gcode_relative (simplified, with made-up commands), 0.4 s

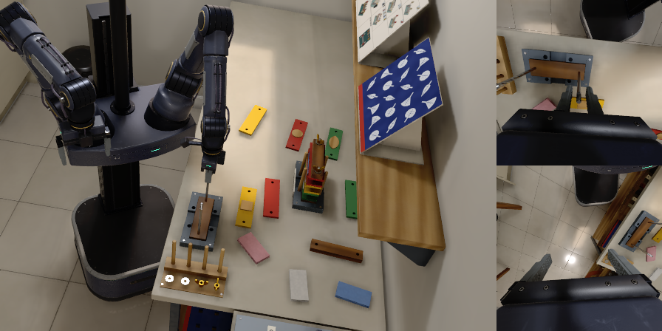R 392 -213 381, 0 0 -100, 0 100 0, 110. L 394 175 166, 0 1 -100, -86 51 0, 25. Base. Camera 1502 -373 1535, -59 37 -72, 41 90 13

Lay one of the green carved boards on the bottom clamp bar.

T2 G91 G1 X-1.6 Y5.2 Z53.9 A0.0 B0.0 C-0.5 S25.5
